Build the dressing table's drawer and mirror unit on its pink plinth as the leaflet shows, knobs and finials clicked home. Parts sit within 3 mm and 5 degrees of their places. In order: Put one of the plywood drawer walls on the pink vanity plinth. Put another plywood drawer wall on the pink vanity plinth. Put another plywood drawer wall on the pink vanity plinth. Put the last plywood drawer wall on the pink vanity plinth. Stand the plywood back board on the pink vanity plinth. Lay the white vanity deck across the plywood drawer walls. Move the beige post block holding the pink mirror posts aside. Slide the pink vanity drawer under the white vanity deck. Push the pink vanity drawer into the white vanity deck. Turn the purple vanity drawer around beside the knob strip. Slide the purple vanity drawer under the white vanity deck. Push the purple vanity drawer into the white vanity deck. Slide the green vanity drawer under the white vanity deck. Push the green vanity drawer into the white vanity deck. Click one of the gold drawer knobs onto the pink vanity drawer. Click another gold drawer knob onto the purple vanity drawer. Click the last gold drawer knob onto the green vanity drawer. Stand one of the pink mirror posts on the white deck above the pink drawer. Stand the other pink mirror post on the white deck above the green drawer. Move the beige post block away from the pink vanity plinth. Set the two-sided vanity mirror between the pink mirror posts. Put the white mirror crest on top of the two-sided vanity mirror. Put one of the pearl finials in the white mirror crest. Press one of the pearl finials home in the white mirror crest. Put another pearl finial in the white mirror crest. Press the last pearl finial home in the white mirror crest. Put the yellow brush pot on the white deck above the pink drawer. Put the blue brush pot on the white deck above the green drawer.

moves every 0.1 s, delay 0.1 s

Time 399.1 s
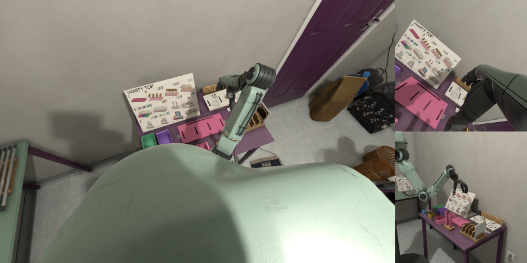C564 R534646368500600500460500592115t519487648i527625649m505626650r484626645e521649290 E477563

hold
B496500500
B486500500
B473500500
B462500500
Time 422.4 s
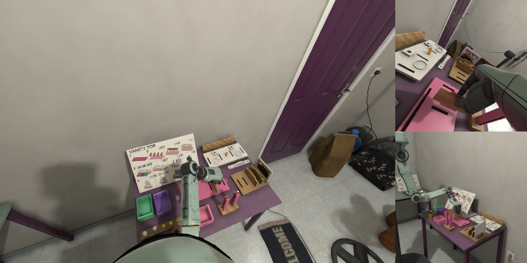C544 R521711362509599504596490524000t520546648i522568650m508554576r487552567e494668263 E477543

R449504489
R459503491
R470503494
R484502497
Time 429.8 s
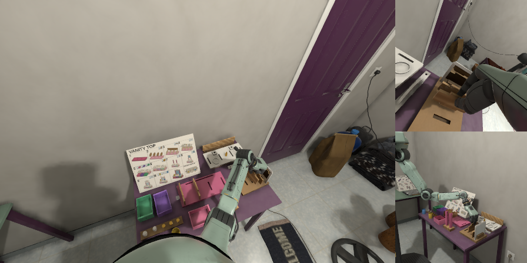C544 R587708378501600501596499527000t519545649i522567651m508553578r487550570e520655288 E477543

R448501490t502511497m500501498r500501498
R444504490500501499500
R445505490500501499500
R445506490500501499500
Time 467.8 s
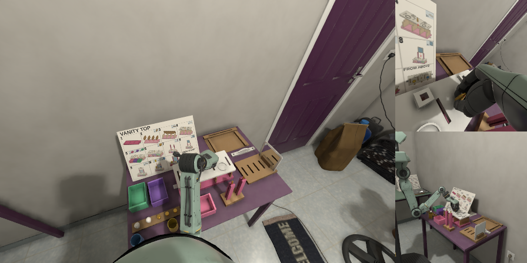C544 R510671360499600510567493574005t520540648i531565650m508563650r486552567e495668261 E477543

R501500500500499500500
R501501501499499499500
R500502500
R500503500
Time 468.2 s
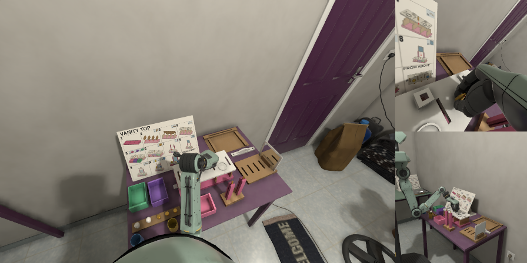C544 R510671360500600509566493574005t520540648i531565650m508563650r486552567e495668261 E477543

R500504500
R500505500
R500506499
R500507499
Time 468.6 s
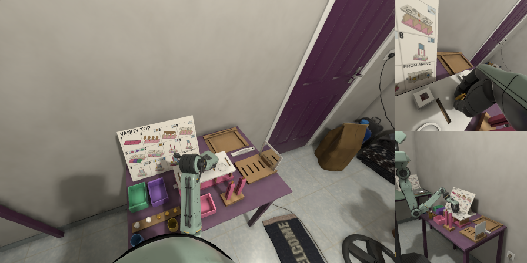C544 R510674360500600509566494575005t520540648i531565650m508563650r486552567e495668260 E477543

hold
R500501500
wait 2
R500502500t500507498i499495498m500497498
Rt500501500i500500501m500499500
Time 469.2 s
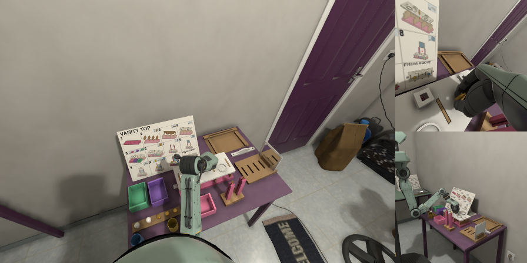C544 R510675360500600509566493574005t520540648i531565650m508563649r486552567e495669259 E477543

Rt500499500i500501500m500501500
Rt500499500m500501500
Rt500499500i500501499m500501500
Rt500498500m500502500
Rt500494500i500505500m500506500r500500501
Rt499489501i500512500m500514500r500498505
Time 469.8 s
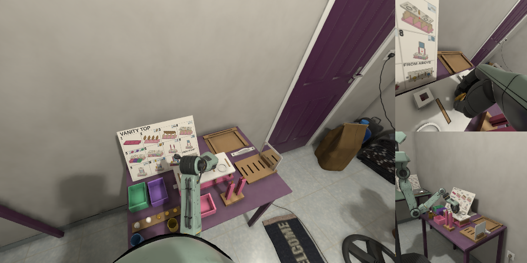C544 R510675360500600509566493574009t520539648i531567650m508565650r486552567e495669259 E477543

Rt499487501i499511500m500515500r500499506
Rt499487501m500509500r500499506
Rt498488500i500502500r500499506
Rr500498505
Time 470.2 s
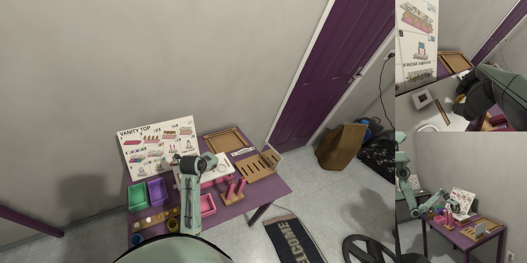C544 R510675361500600509566493574030t521531648i530579650m508580650r486551573e495669259 E477543

R499497499t498492501m500499500r500498504
R499486499
R501477500t500495500i500508500m500507500
R502474501501501501500t501496500i500511500m500511500r500500501
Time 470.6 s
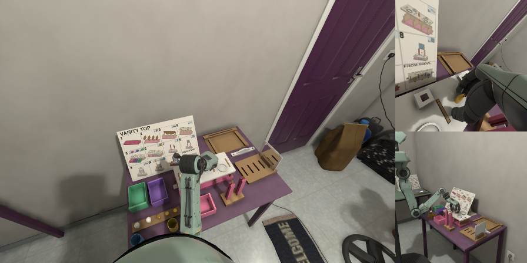C544 R510672360500600509566493574039t519521649i531579650m508580650r486548579e495668260 E477543

R507474502503504503500t501494500i500513500m500513500
R515475503506508506500t500492500i500511500m500511500
R520475504508510508500t500490500i500511500m500511500
R522474505509511509500t500489500i500511500m500510500
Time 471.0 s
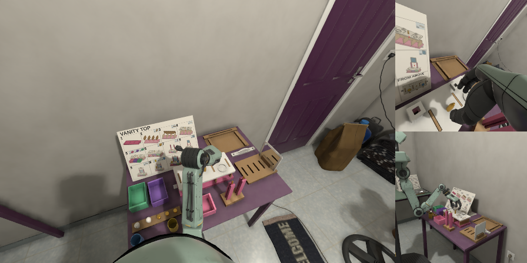C544 R514661361496599514571493570061t519514649i531594650m508594650r486548580e496667267 E477543

R522474505509512509500t500489500i500511500m500511500
R522474505509512508500t500489500i500510500m500511500
R521475504509512508500t500489500i500510500m500511500
R520475504509512509500t500490500i500510500m500510500
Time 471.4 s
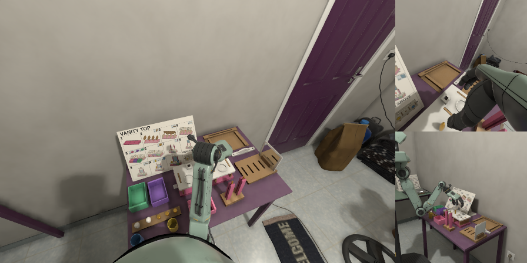C544 R523649364486595530583495555089t519500649i531608650m508608650r486548580e500665273 E477543

R518478504508510508500t500491499i500510500m500510500
R514483503506508505500i499507500m500510500
R508490502504505503500
R503496501i500503500
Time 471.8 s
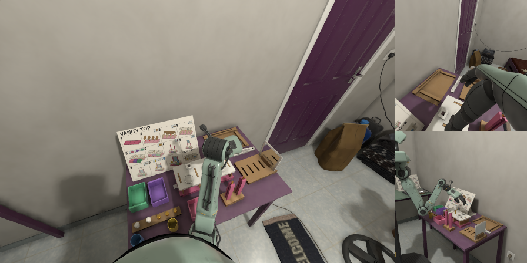C544 R530640366481588543591500541114t519488648i531622650m508622650r486548580e504662279 E477543

hold
hold
hold
B497500500
